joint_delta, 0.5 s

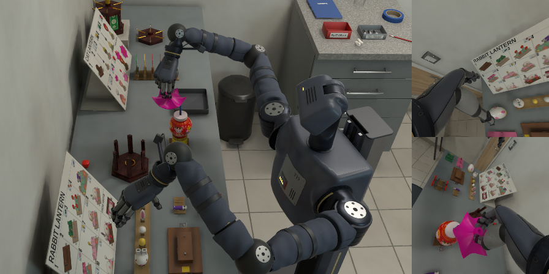R joints 75 106 -58 90 127 -89 -60, 340 -549 258, 1 0 -100, 64 77 0, 13, tips 15 32 124, 24 60 125, 6 60 125, -10 43 56, -22 41 51. L joints 99 13 -65 79 59 -101 57, 611 19 341, 0 0 -100, -100 0 0, 96, tips 15 12 123, 21 -106 124, 4 -106 125, -13 -107 122, -28 -104 102. Torso joints 629. Base. Camera 804 872 1429, -30 -67 -68, -93 35 6

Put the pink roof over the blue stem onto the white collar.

R516580453608535543491487t501510497i499496499m500496498r500500500l500500500 L501500500500500500500500
